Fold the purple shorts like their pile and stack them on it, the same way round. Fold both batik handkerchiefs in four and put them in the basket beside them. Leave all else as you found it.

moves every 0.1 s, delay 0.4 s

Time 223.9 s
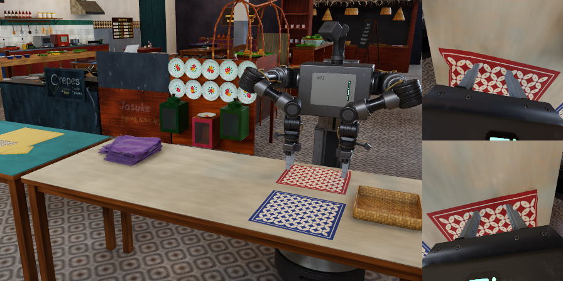C516 R594666688500600500542500591057e547562708 L651666662500600501458501409058e698567638

R500500500
hold
hold
hold
hold
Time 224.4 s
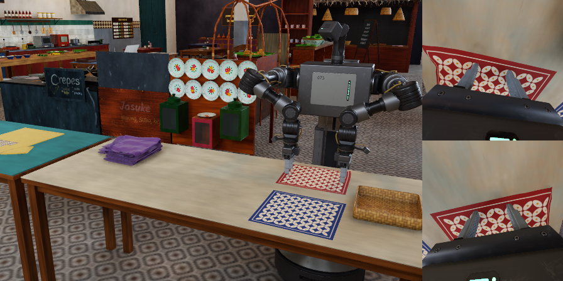C516 R593668685500600500542500591060e547564707 L649668659500600501458501409061e698569638

R501502501 L501502501
R501505501 L501505501
R501507502 L502507502
R501506501 L502506501
R501504501
L501502501
R501501500500500500497
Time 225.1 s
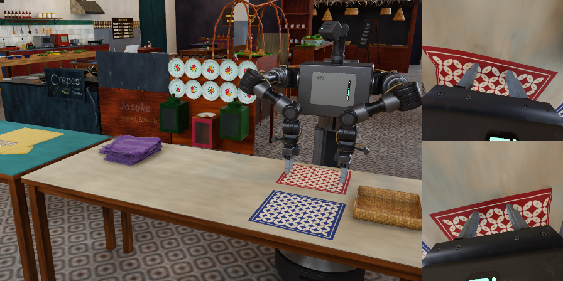C516 R593669686500600500542500591060e547566707 L650669660500600500458501409061e698570638

L501502500500500500497
L501502500500500500496
L500502500500500500508
L500502500
hold
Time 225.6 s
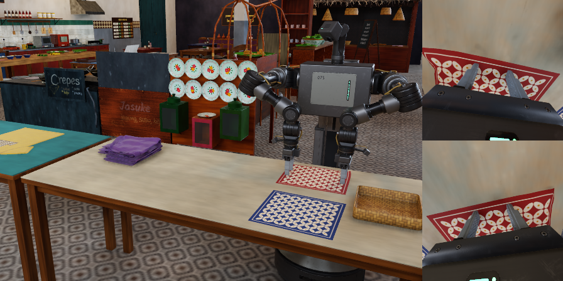C516 R593670686500600500542500591059e548566707 L650670660500600500458500409061e698570638

hold
R500501500500500500503
hold
R500501500500500500496 L500502500500500500494
hold
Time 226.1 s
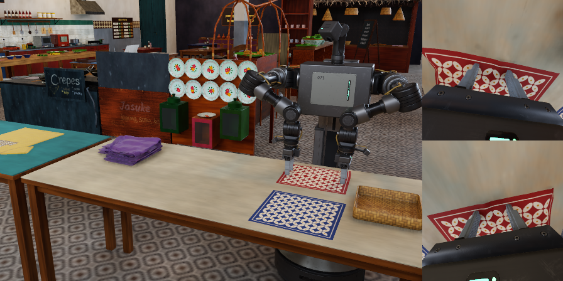C516 R593670686500600500542500591058e548566707 L650670660500600500458500409059e698570638

hold
hold
R500501500500500500494 L500502500500500500495
hold
hold
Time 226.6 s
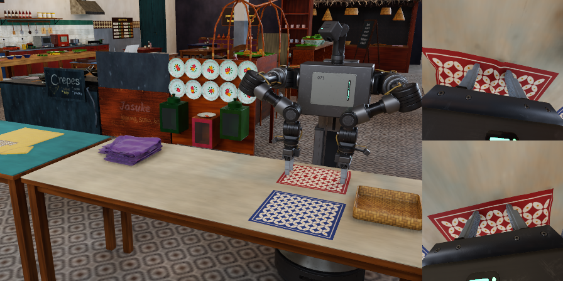C516 R594670686500600500542500591054e548566707 L650670660500600500458500409053e698570638

hold
R500501500500500500495 L500502500500500500494
hold
hold
hold
R500501500500500500494 L500502500500500500494
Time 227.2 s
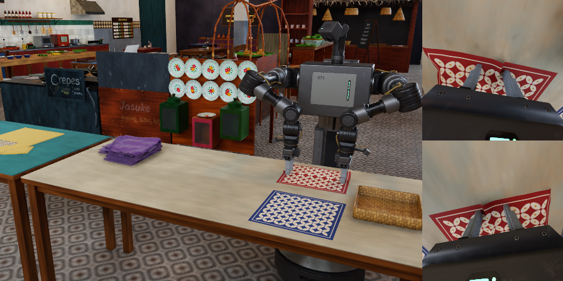C516 R594670686500600500542500591043e548566707 L650670660500600500458500409043e698570638

hold
hold
hold
R500501500500500500494 L500502500500500500495
hold
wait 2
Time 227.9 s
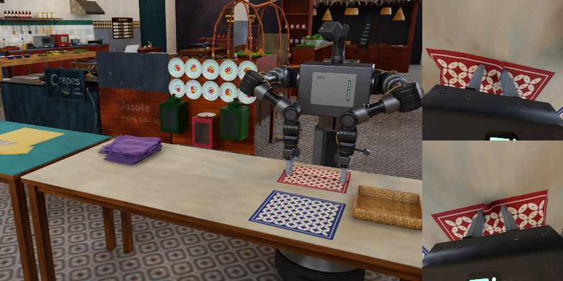C516 R594670686500600500542500591037e548566707 L650670660500600500458500409037e698570638

R500501499500500500495 L500502500500500500494
hold
hold
hold
R500501500500500500494 L500502500500500500494
hold
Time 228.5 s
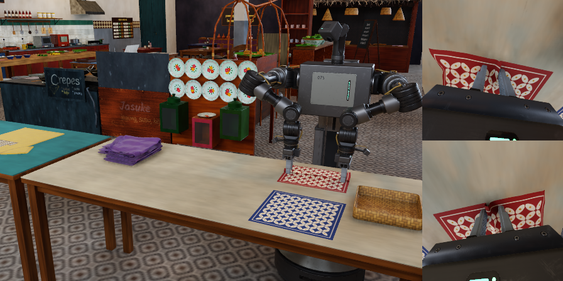C516 R594670686500600500542500591026e548566707 L650670660500600500458500409026e698570638

hold
hold
R500501500500500500495 L500502499500500500495
hold
hold
hold
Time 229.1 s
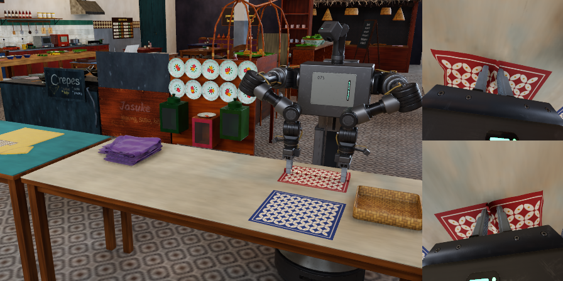C516 R594670686500600500542500591020e548566707 L650670660500600500458500409020e698570638

R499501500500500500495 L500502500500500500494
hold
hold
R500501500500500500497 L500502500500500500497
R500501500500500500497
R500501499500500500495 L501502500500500500495
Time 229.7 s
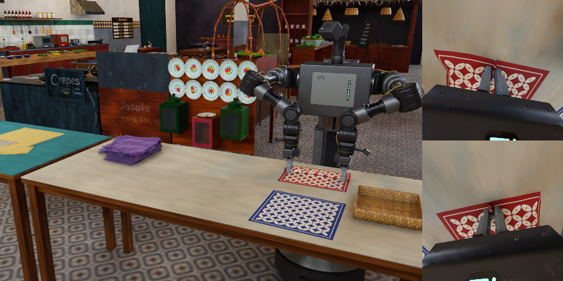C516 R594670686500600500542500591010e548566707 L650670660500600500458500409009e698570638

hold
hold
hold
hold
hold
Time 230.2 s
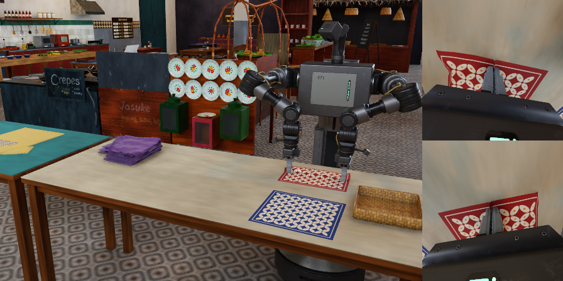C516 R594670686500600500542500591002e548566707 L650670660500600500458500409002e698570638

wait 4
R500497500 L500497500
R500491500 L500492500
R500484500 L500485499
R500480501 L500480500
R500478500 L500477500
R500479500e501481502 L501478500
R500479500 L500479500
R500479500 L500479500
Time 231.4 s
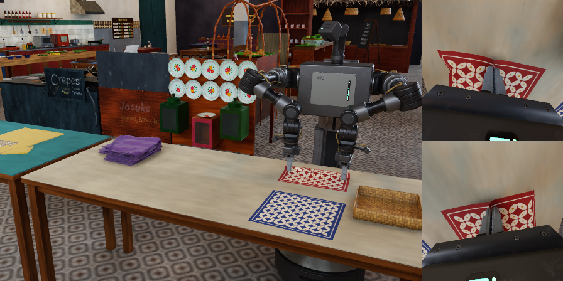C516 R594666686500600500542500591002e547562708 L650666660500600500458500409002e699566638

R500478500 L500479500e500481503
R500478501 L500478501
R500478500 L500478501
R500479500 L500479500
R500479500 L500479499
